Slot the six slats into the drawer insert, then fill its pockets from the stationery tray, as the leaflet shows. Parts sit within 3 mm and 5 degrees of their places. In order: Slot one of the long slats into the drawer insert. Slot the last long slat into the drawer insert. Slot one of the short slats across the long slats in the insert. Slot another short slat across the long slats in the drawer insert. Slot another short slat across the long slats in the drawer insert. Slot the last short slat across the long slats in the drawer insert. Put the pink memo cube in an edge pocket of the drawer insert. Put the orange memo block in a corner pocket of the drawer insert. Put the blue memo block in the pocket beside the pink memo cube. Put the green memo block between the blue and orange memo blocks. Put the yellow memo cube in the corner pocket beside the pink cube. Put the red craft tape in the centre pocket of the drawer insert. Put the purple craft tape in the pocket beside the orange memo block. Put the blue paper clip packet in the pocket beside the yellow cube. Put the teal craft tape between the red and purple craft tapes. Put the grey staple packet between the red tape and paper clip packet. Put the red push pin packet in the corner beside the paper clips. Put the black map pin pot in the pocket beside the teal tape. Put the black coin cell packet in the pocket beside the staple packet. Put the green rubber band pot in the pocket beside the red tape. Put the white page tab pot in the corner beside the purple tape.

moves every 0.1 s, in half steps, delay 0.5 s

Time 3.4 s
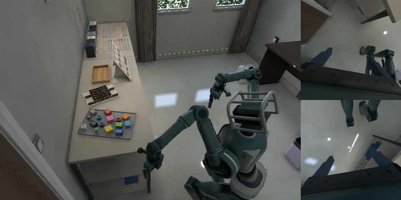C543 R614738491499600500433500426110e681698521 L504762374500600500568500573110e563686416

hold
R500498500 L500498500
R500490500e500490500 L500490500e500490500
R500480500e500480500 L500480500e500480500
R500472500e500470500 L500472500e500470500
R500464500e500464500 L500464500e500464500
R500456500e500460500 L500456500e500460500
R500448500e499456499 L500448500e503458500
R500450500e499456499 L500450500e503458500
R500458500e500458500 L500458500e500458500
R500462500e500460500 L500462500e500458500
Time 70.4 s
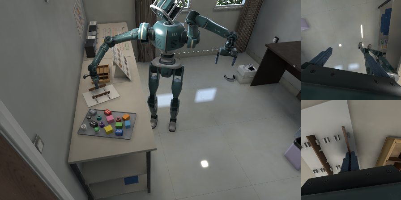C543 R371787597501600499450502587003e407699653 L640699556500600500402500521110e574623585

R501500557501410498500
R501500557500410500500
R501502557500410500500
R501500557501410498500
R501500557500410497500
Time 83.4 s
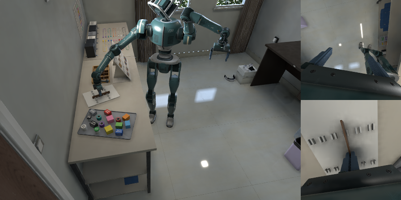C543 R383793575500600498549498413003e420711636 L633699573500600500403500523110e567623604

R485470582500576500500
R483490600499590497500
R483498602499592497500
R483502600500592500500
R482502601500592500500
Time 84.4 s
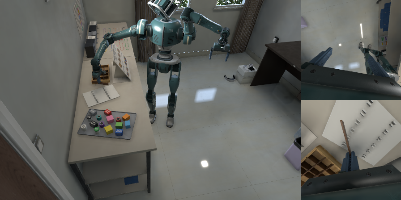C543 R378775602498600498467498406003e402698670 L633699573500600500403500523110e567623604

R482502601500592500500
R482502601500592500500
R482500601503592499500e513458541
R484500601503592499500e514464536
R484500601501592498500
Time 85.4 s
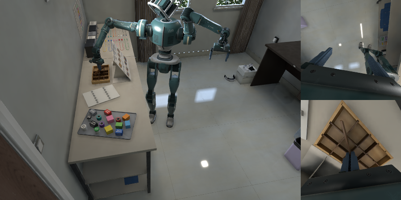C543 R368776657499600502413498549003e404673702 L633699573500600500403500523110e567623604

R496530517501516498500
R499520502
hold
hold
hold
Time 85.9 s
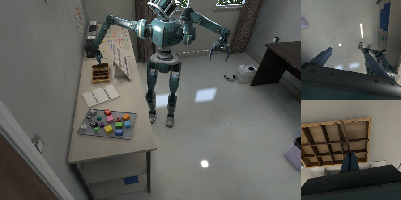C543 R365778682505600501475501597003e406668706 L633699573500600500403500523110e567623604

hold
R504502501
R507504500497500501500
R504506501
R501508498
R499512497
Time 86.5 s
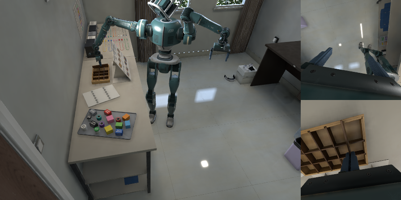C543 R364783684506600501482500598003e405671704 L633699573500600500403500523110e567623604

R500512500
R499508502
R497504501
R496502499
R497500498
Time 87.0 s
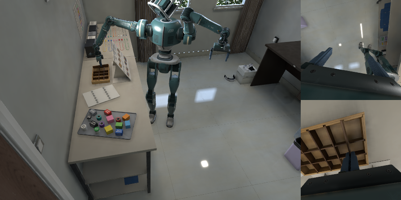C543 R365784684506600500482501598003e405671704 L633699573500600500403500523110e567623604

hold
hold
hold
R499500502
hold
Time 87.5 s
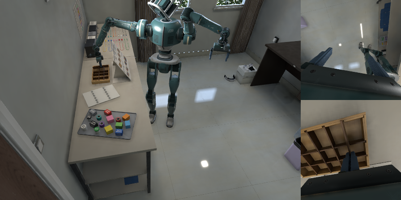C543 R364786684506600500482501598003e404673703 L633699573500600500403500523110e567623604

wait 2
R500502500501502503500
R501504498499500504500
R500506500498500506500
R500508500499500509500
R500510500
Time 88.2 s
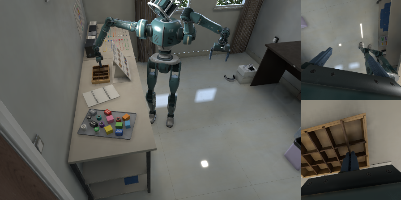C543 R364786684506600500482501598003e404673703 L633699573500600500403500523110e567623604

R500510500
R500512500499500502500
R501512498
R501510498
R500512500
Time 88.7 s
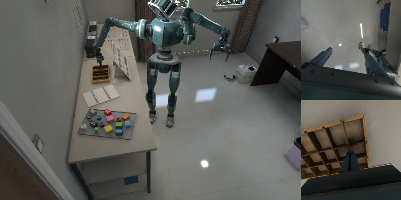C543 R364788684500600499482501598003e404673703 L633699573500600500403500523110e567623604

R500512500
R500512500
R500510500
R500510500
hold
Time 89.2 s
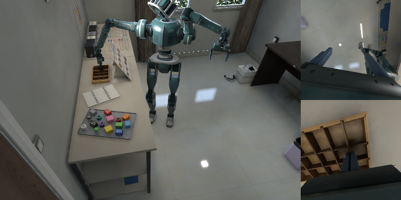C543 R364790684499600499482501598003e404674702 L633699573500600500403500523110e567623604

R500502500
hold
hold
R500502500500500500510
hold
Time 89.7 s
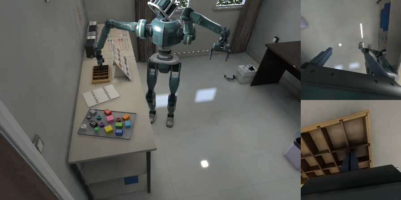C543 R364793684500600499482501598003e403676701 L633699573500600500403500523110e567623604

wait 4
R500480500
R500458500
R500434500e516456533
R503420492500502500507
R508430460500506500500
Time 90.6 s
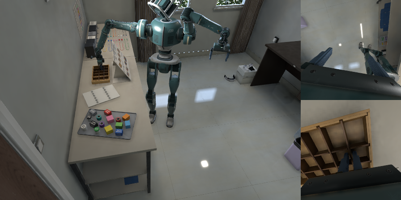C543 R364794684500600499482501598013e403677701 L633699573500600500403500523110e567623604

R518454425501510498515
R523478399501514498500
R526496387500516500508
R529504384498516499500
R527502383498516499509
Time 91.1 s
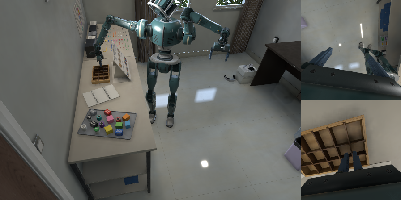C543 R364780683499600499483501598014e407667707 L633699573500600500403500523110e567623604

R526502384500516500500
R526502387500516500509
R526502384499516502500
R526502384499516502507
R527502383500516500500
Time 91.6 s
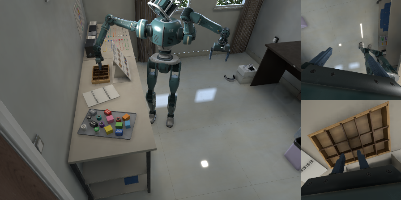C543 R371774657500600499495501600037e404669702 L633699573500600500403500523110e567623604

R526502387500516500503
R527498385499516502500e508560414
R525492389499514502500e513546410
R523490395500512500500e519536409
R522490411500512500500
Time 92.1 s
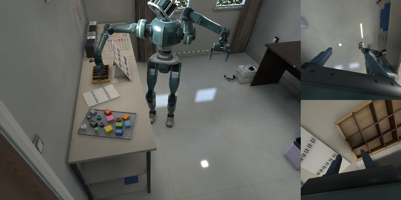C543 R378774625499600499510501599061e401687690 L633699573500600500403500523110e567623604

R515490435500510500500
R510494461
R504498483
hold
hold
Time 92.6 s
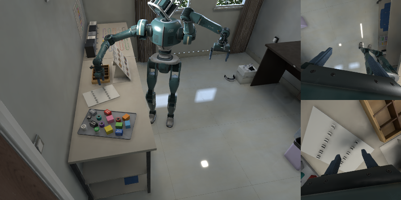C543 R385773595500600500524500597064e404703666 L633699573500600500403500523110e567623604

hold
B503501501
B512504505
B523509510
B535514515
B544517518
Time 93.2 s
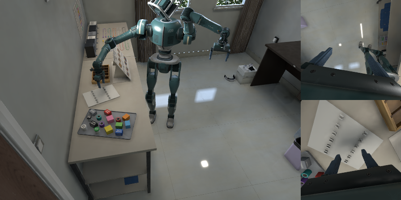C543 R387772585500600500529500596064e407705657 L633699573500600500403500523110e567623604

B552520521
B557522524
B558523525
B557523524
B553521523
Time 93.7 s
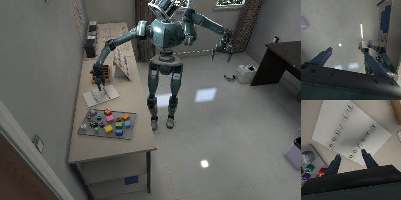C543 R391772572500600499526501597064e409705644 L637699566500600500402500521110e571623595

B547518520
R499500501500502500500 B540515517
B530512513
B518507508
B506502503
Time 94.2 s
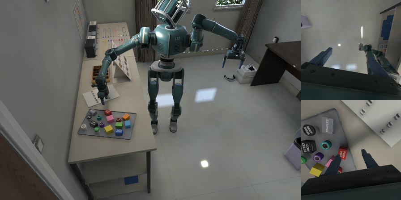C543 R406772526500600500517500599064e417705600 L652699542500600500401500512110e583623566

hold
hold
hold
hold
hold
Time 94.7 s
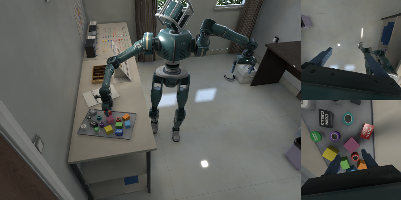C543 R418772498500600501512499599064e425705572 L663700528499600501400499506110e592623548

hold
hold
hold
hold
hold
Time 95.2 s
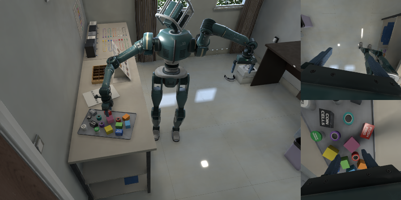C543 R418772498500600500512500599064e425705572 L662699529500600500400500506110e592623548

hold
R499514501500482500500
R499532504500460500500
R496548507499442499500
R496554507499434499500
R497556506499446501500
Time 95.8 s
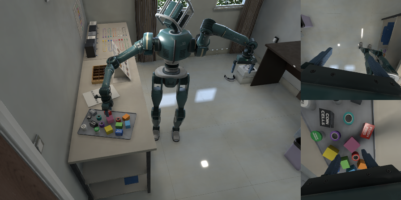C543 R418772498500600500512500599064e425705572 L662699529500600500400500506110e592623548

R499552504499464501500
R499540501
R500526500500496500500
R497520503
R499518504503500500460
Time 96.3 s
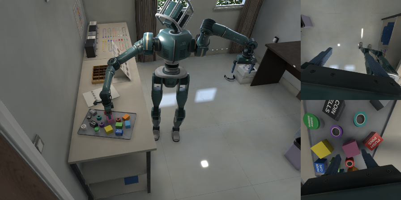C543 R417783500501600500468501595064e426708572 L662699529500600500400500506110e592623548

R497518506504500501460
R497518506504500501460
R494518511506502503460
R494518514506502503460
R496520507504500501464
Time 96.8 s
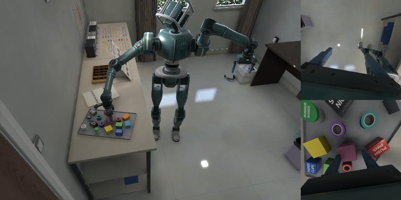C543 R417788499501600497458503591063e428711571 L663699529499600500400499506110e592623548

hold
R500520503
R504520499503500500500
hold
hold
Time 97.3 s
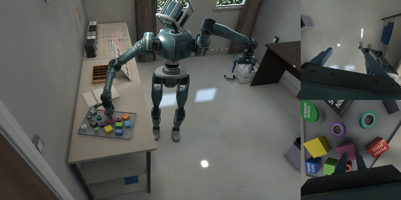C543 R417788500501600497458503591022e428711572 L663699529499600500400499506110e592623548

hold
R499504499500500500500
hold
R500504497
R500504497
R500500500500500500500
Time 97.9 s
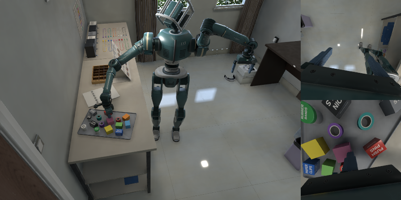C543 R416788501500600499458501591000e428711571 L663699529499600500400499506110e592623548

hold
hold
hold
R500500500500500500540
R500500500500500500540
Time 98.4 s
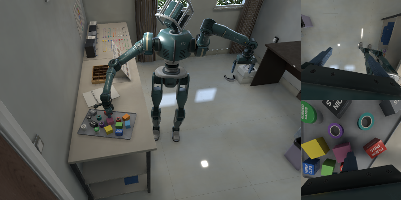C543 R416788501500600499457501590000e427711571 L662699529500600500400500506110e592623548

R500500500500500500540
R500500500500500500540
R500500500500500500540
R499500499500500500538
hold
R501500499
